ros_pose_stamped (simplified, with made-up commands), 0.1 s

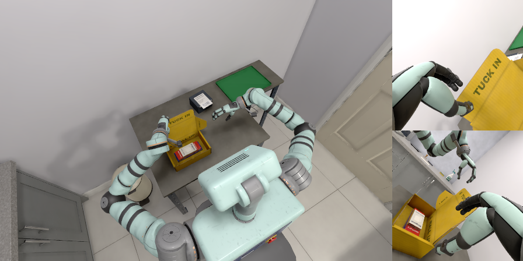R 480 -200 1033, 13 48 -87, 22 84 50, 70, tips 13 -2 105, 18 81 106, 3 81 105. L 526 68 1111, 39 -18 -90, -83 35 -43, 33, tips 13 -16 104, 18 -62 105, 4 -61 105. Base. Camera 6 135 1852, 49 -20 -85, -47 -88 -7
right_pose: {position: {x: 0.4796, y: -0.2002, z: 1.0334}, orientation: {x: 0.122, y: 0.958, z: 0.256, w: 0.034}}
right_gripper: {position: 0.0702}
right_thumb: {thumb_x: 0.0126, thumb_y: -0.0021, thumb_z: 0.1046}
right_index: {index_x: 0.0178, index_y: 0.0806, index_z: 0.1057}
right_middle: {middle_x: 0.0035, middle_y: 0.0809, middle_z: 0.1052}
left_pose: {position: {x: 0.5261, y: 0.0682, z: 1.1105}, orientation: {x: -0.536, y: 0.814, z: -0.190, w: 0.117}}
left_gripper: {position: 0.0331}
left_thumb: {thumb_x: 0.0132, thumb_y: -0.0157, thumb_z: 0.1043}
left_index: {index_x: 0.0176, index_y: -0.0615, index_z: 0.1051}
left_middle: {middle_x: 0.0038, middle_y: -0.0613, middle_z: 0.1053}
base: {forward: 0.0000, left: 0.0000, turn_left: 0.000}

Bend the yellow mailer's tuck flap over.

right_pose: {position: {x: 0.4795, y: -0.2011, z: 1.0327}, orientation: {x: 0.122, y: 0.958, z: 0.256, w: 0.033}}
right_thumb: {thumb_x: 0.0127, thumb_y: -0.0020, thumb_z: 0.1046}
right_index: {index_x: 0.0177, index_y: 0.0808, index_z: 0.1057}
right_middle: {middle_x: 0.0035, middle_y: 0.0806, middle_z: 0.1052}
left_pose: {position: {x: 0.5346, y: 0.0287, z: 1.1105}, orientation: {x: -0.634, y: 0.730, z: -0.241, w: 0.088}}
left_gripper: {position: 0.0279}
left_thumb: {thumb_x: 0.0121, thumb_y: -0.0174, thumb_z: 0.1043}
left_index: {index_x: 0.0181, index_y: -0.0599, index_z: 0.1051}
left_middle: {middle_x: 0.0038, middle_y: -0.0587, middle_z: 0.1053}
base: {forward: 0.0000, left: 0.0002, turn_left: 0.000}
